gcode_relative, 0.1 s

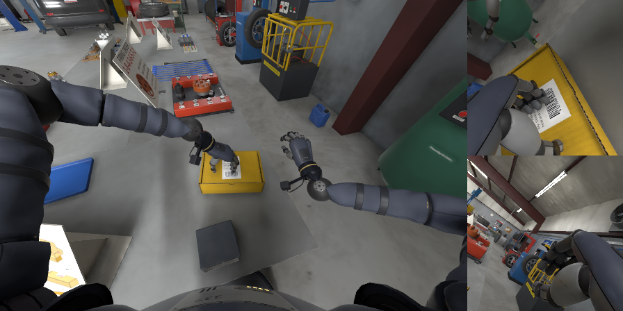R 574 -203 968, 83 18 -53, 52 12 85, 17, tips 15 31 125, 21 63 125, 4 63 126, -12 63 121, -28 66 110. L 494 41 899, 0 7 -100, -8 99 7, 55, tips 15 -12 125, 22 -83 126, 4 -82 126, -13 -82 122, -27 -84 109. Base. Head 0 49. Camera 127 0 1410, 66 0 -75, 0 -100 0

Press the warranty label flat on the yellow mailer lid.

T1 G91 G1 X0.0 Y0.0 Z0.0 A0.0 B0.0 C0.0 S17.7
T2 G91 G1 X0.0 Y5.0 Z11.3 A-0.3 B-0.1 C0.3 S57.1
